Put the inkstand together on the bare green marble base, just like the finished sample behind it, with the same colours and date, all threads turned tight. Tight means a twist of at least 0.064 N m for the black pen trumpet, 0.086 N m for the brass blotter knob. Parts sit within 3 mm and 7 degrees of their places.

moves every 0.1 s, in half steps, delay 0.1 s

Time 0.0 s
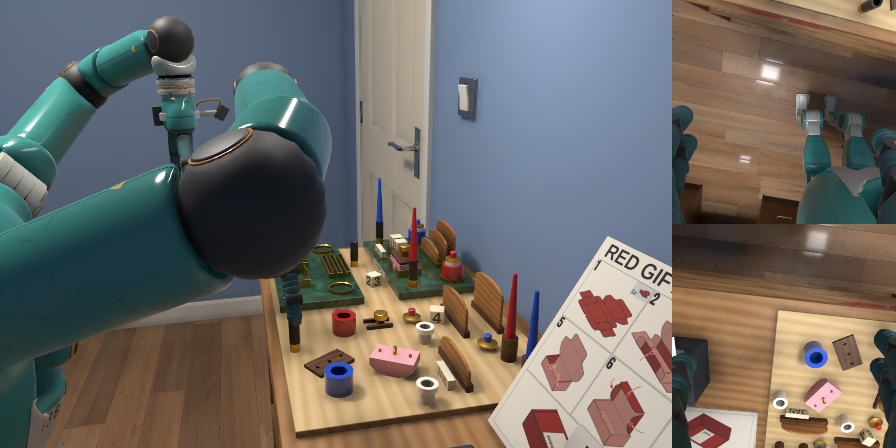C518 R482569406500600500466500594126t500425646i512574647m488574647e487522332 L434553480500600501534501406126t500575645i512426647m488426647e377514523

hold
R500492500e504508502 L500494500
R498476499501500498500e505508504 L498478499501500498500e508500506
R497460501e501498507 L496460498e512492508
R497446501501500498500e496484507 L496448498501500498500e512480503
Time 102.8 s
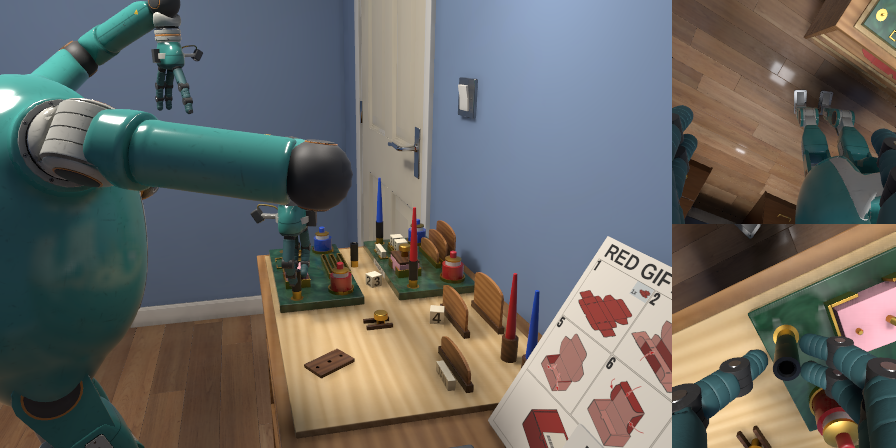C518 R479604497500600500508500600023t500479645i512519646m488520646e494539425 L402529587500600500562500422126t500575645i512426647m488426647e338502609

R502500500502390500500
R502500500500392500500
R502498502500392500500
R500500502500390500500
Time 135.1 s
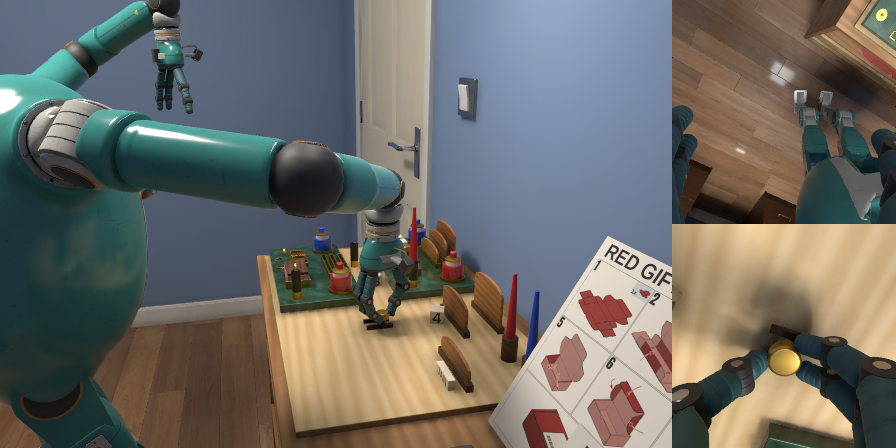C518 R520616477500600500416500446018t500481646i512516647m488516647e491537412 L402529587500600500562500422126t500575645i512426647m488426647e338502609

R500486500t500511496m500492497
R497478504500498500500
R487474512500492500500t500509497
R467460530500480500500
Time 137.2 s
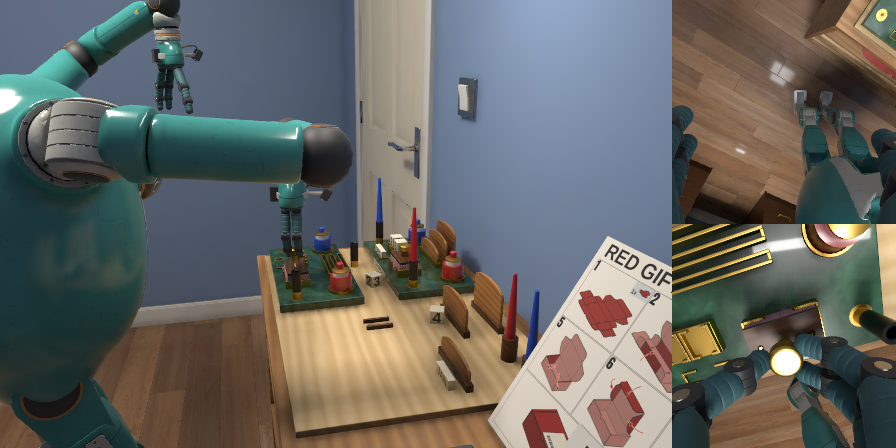C518 R478599520500600498494498400016t500483645i512516646m488515646e495537449 L402529587500600500562500422126t500575645i512426647m488426647e338502609

R500510500
R500510500
R500510500
R500510500
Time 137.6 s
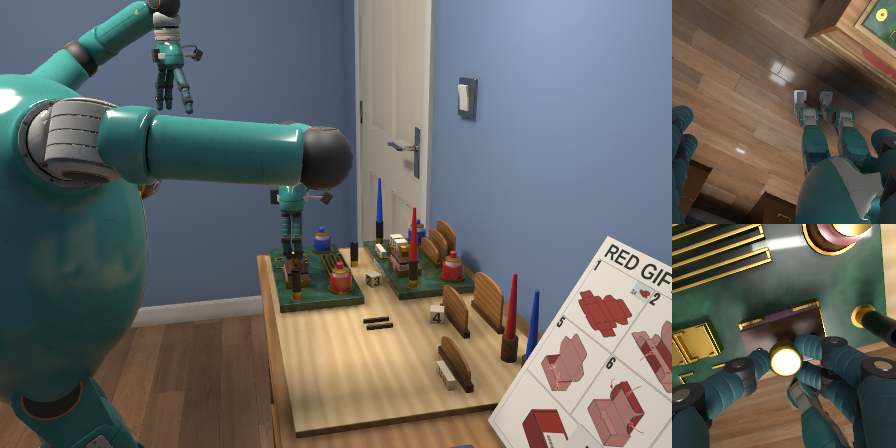C518 R478600520500600498494498400016t500483645i512516646m488515646e495538449 L402529587500600500562500422126t500575645i512426647m488426647e338502609

hold
hold
R500502500500544500500
R502502500500590500500
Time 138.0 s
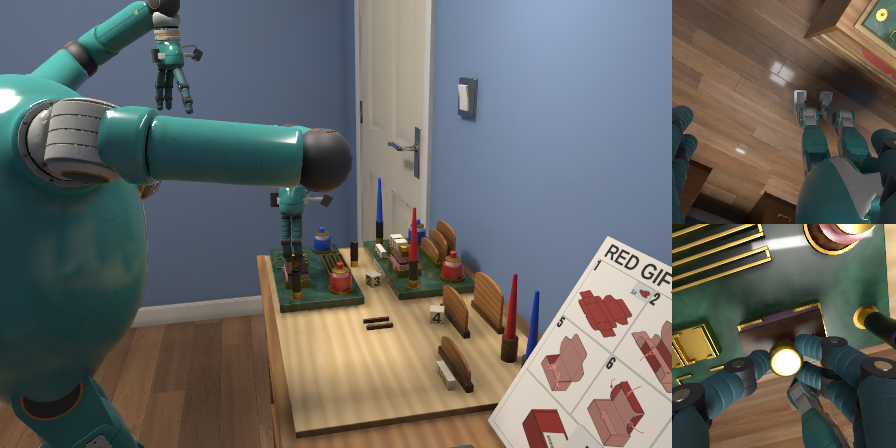C518 R478602520500600498494498400016t500483645i512516646m488515646e495538448 L402529587500600500562500422126t500575645i512426647m488426647e338502609

R502502500500606500500
R502502500500606500500
R502502500500608498500
R502502498500608498500
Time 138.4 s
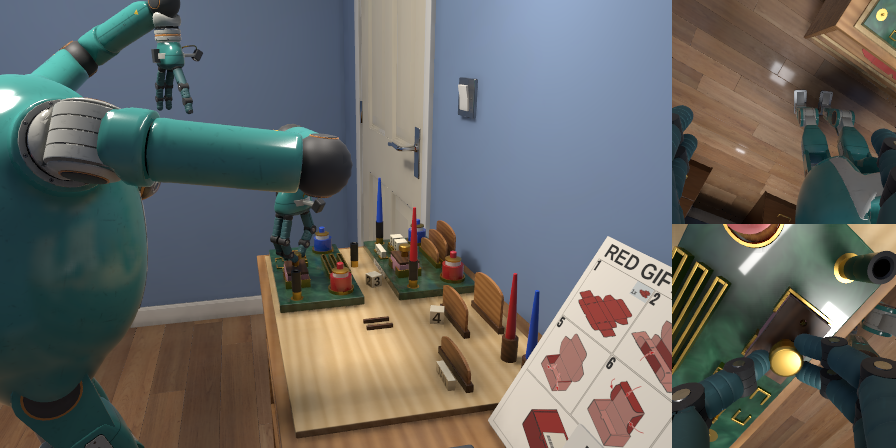C518 R478602520499600499429499429016t500483645i512515646m488515646e494541448 L402529587500600500562500422126t500575645i512426647m488426647e338502609

R502502498500608500500
R502500498500608500500
R502500498500608498500e498504498
R500502498498606498500
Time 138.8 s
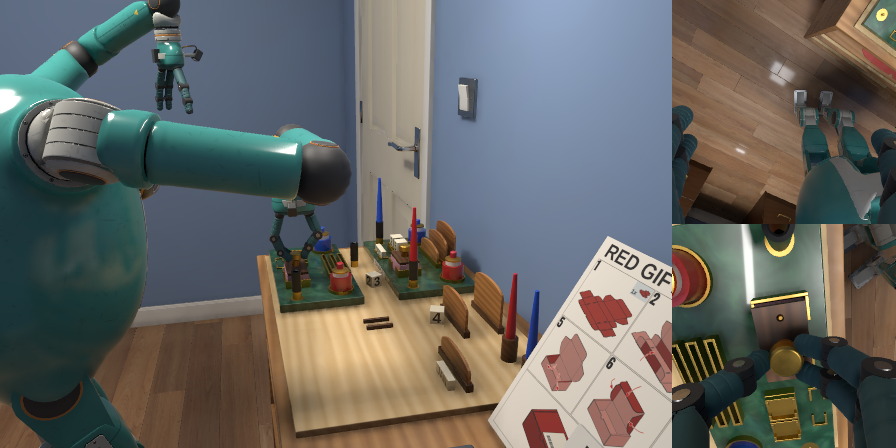C518 R478602519499600500400499503016t500483645i512515646m488515646e494543447 L402529587500600500562500422126t500575645i512426647m488426647e338502609

R500502500498608500500
R500502498500608500500
R500500498500608500500
R500500500500606500500
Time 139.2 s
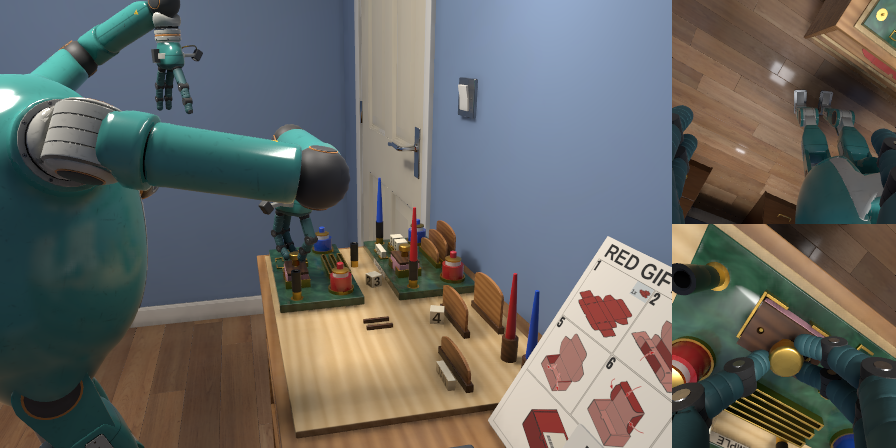C518 R478602519500600500433500574016t500483645i512515646m488515646e494545446 L402529587500600500562500422126t500575645i512426647m488426647e338502609

R498502500500606500500
R498502500500608500500
R498500500500608500500
R498500500500608500500e498510502
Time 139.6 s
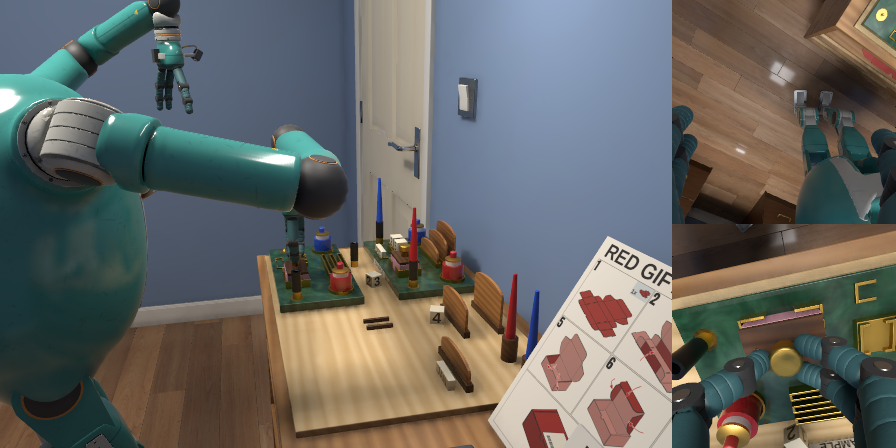C518 R478602519500600500507500600016t500482645i512515646m488515646e493549446 L402529587500600500562500422126t500575645i512426647m488426647e338502609

R498500500500608500500
R498500500500606502500
R498500502500606502500
R500502502500608500500
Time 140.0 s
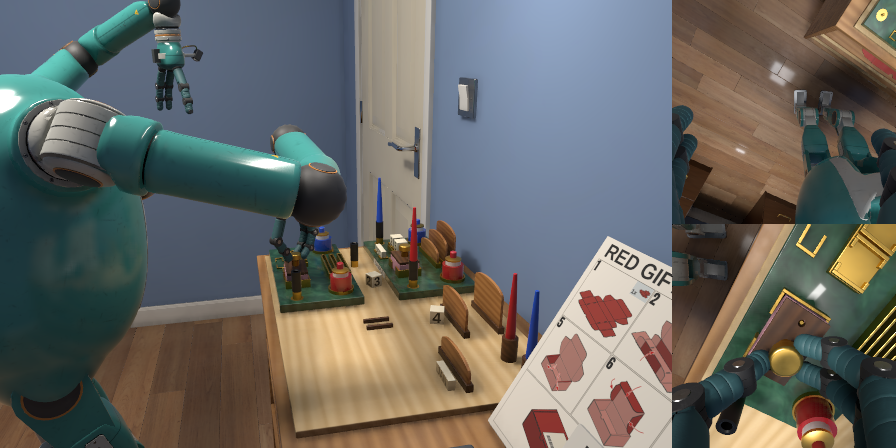C518 R477602519500600500577500564016t500482645i512515646m488515646e492552446 L402529587500600500562500422126t500575645i512426647m488426647e338502609

R500500502498608500500
R500500504498606500500e497508504
R500502504500606500500e502492502
R500502502500608500500
